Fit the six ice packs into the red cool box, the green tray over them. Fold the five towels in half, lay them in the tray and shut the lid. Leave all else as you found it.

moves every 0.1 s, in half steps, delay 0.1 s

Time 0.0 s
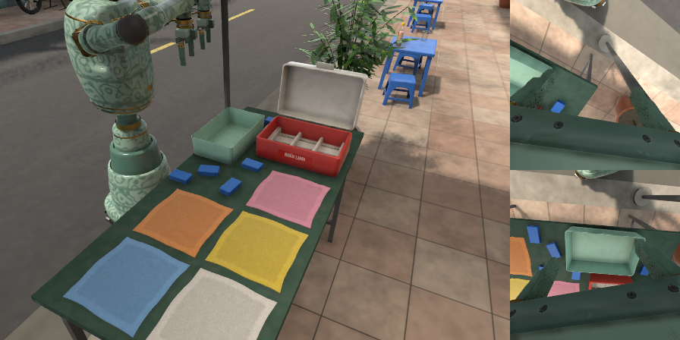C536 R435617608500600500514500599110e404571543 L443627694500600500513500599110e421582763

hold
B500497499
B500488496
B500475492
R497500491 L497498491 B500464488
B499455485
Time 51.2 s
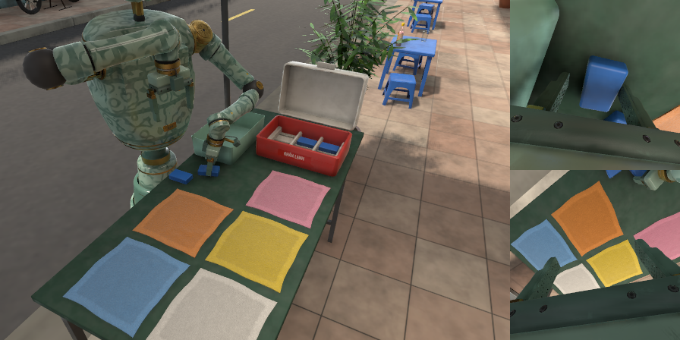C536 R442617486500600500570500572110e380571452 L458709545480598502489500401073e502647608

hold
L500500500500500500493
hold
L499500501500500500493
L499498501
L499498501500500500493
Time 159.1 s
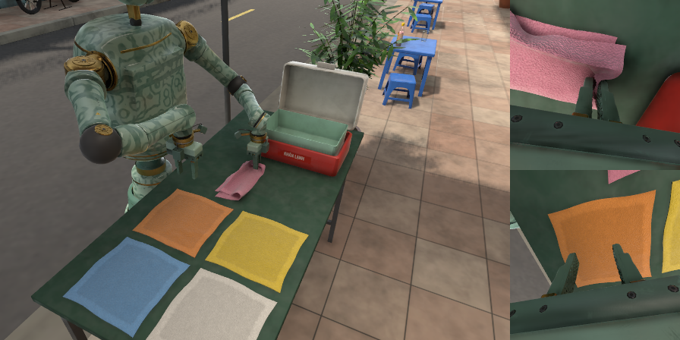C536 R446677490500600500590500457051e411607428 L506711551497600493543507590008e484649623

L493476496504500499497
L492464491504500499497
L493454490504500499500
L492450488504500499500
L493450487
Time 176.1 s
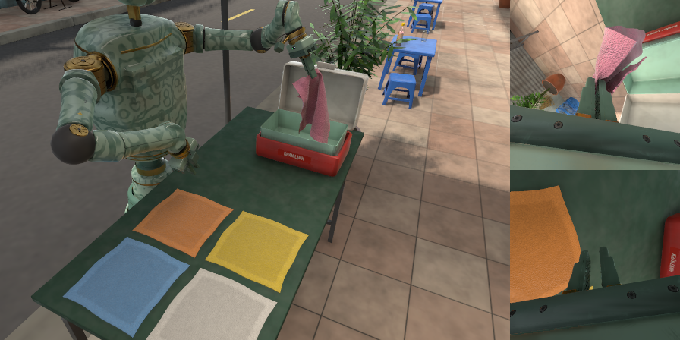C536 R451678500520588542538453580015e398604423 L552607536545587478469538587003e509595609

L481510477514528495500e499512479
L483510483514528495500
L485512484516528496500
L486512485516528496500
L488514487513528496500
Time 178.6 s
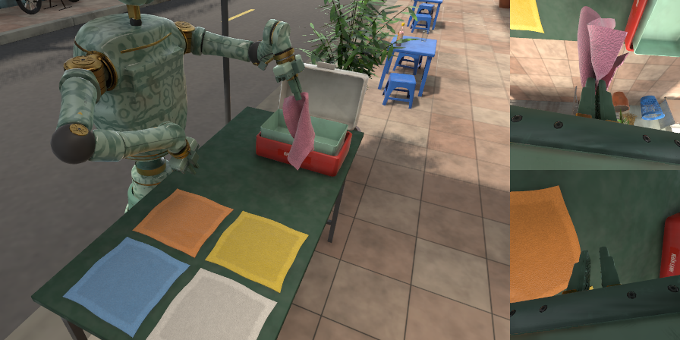C536 R451678500520588542538453580015e398604423 L540620522539590481559491580003e508604596

L493514496513528496500
L494514497513528496500
L497512497513528493500
L500512497513528493500
L499512499513528493500e496518493
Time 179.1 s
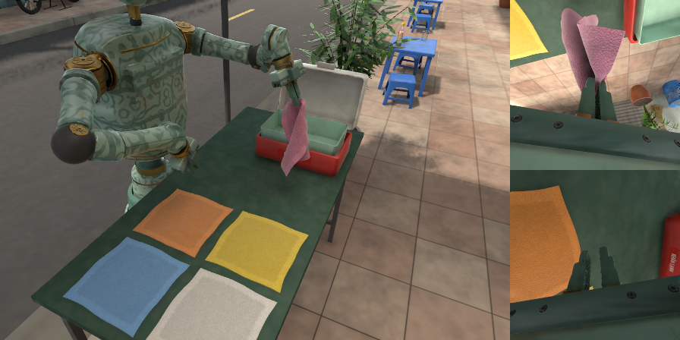C536 R451678500520588542538453580015e398604423 L539624521539590482577479560003e507607594

L500512500511528495500
L501512501511528495500
L503512503514530495500
L503514503513530493500
L503512503511528495500
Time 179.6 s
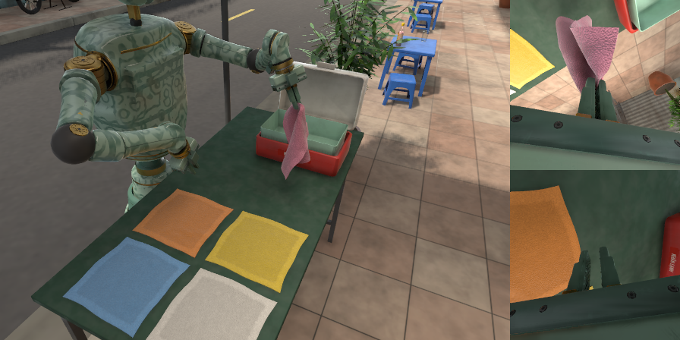C536 R451678500520588542538453580015e398604423 L540627521538591482589469534003e506611593

L503512503511528495500
L501512501513528493500
L501512501513528493500
L501512501513530493500
L503514500511530495500
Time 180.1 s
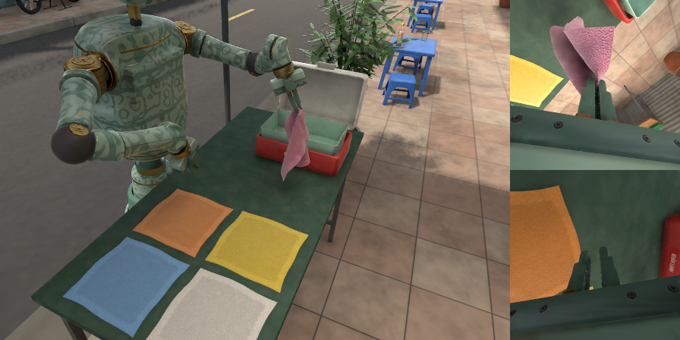C536 R451678500520588542538453580015e398604423 L540631521538591482592462507003e506614594

L504514502511528495500e494516497
L503512503511528495500e494516497
L501512501511528495500
L501510501511524495500
L501508501510522496500
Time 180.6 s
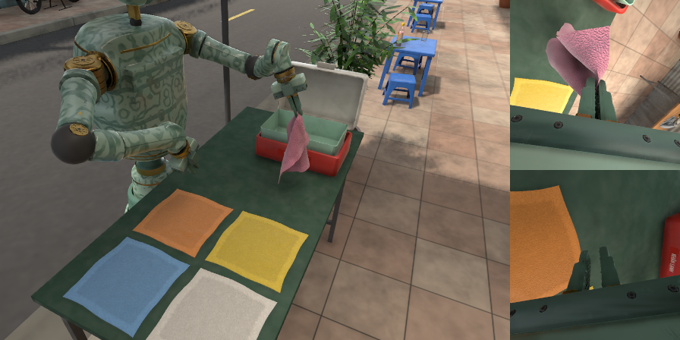C536 R451678500520588542538453580015e398604423 L541635521538591482588459478003e504618594

L500508500507520496500
L501506501507516496500
L500504503506512497500
L499504501504510499500
hold
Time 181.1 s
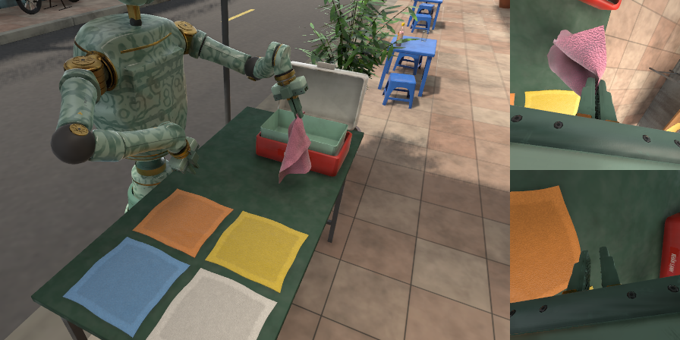C536 R451678500520588542538453580015e398604423 L542637522538591482583458463003e504619594

hold
L500498500
hold
hold
hold
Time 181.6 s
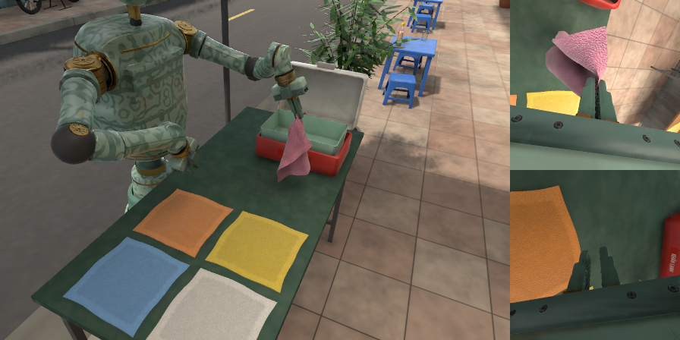C536 R451678500520588542538453580015e398604423 L542637521538591482582458461003e504619594

hold
hold
hold
hold
hold
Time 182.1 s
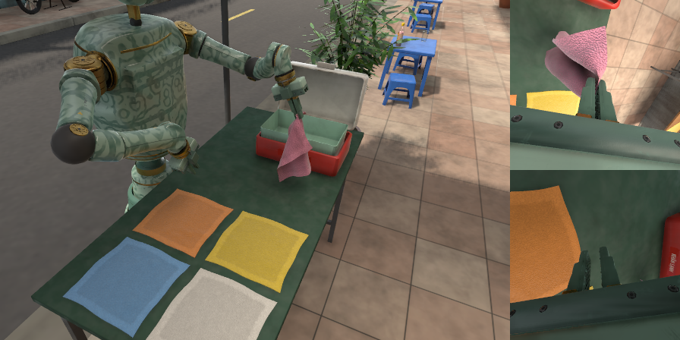C536 R451678500520588542538453580015e398604423 L542637521538591482582458461003e504619594

hold
hold
hold
hold
hold
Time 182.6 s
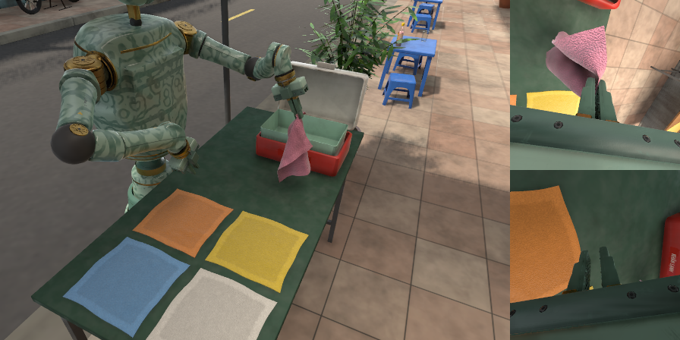C536 R451678500520588542538453580015e398604423 L542637521538591482582458461003e504619594

hold
hold
hold
hold
hold
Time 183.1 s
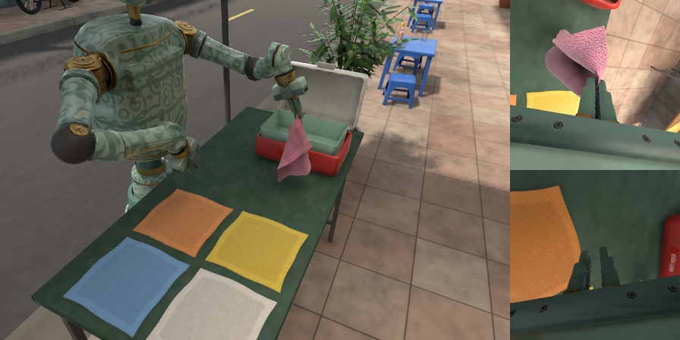C536 R451678500520588542538453580015e398604423 L542637521538591482582458461003e504619594

hold
hold
hold
hold
hold
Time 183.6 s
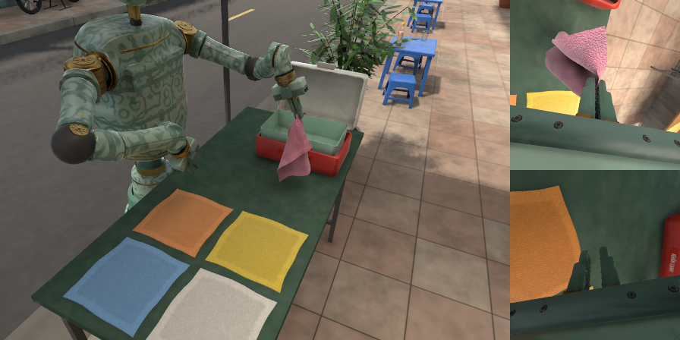C536 R451678500520588542538453580015e398604423 L542637521538591482582458461003e504619594

hold
hold
L496498501
L480498508
L463500516501500501500
L448500521503500503500
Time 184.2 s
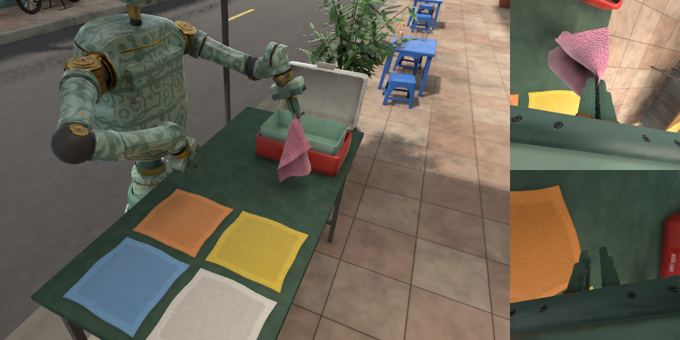C536 R451678500520588542538453580015e398604423 L539637522538591482582458461003e504619595

L439500522
L434498524503502506500
L431500526
L433500528503500506500e508482526
L433500528503500506500e508480523
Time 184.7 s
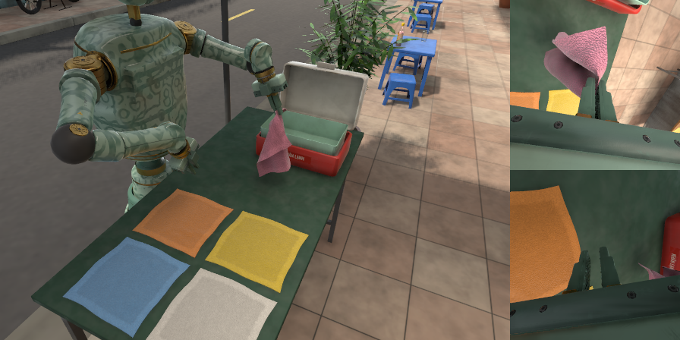C536 R451678500520588542538453580015e398604423 L523637529535592483583461460003e506617603

L433500525503500506500e508474520
L433498525503500506500e507470519
L431498526503500506500e505470514
L431498526503500506500e505470511
L433500525503500506500e507470507
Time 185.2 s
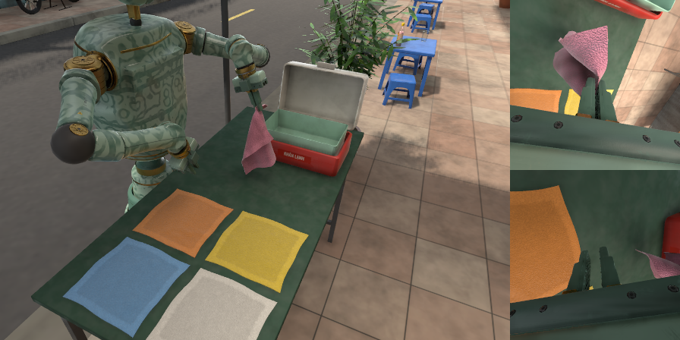C536 R451678500520588542538453580015e398604423 L505637536532594485584465460003e507611609

L433500525503500506500e507468504
L433500525503500506500e504468499
L433498525503500506500e504470499
L439500522e503474494
L449504518503500503500e504482493
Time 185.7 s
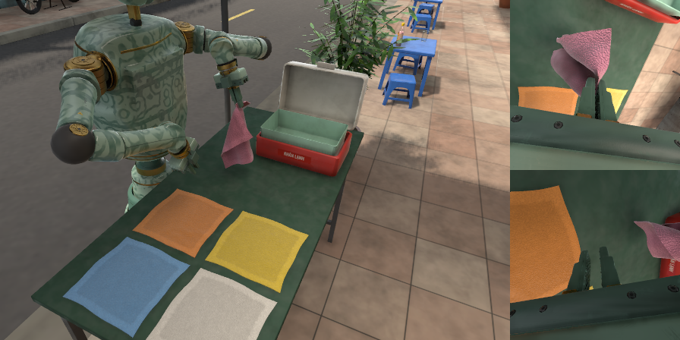C536 R451678500520588542538453580015e398604423 L488637542528595486586468459003e509603610

L466516513
L483526505
L496526501
L500522500
L501512499499500499500
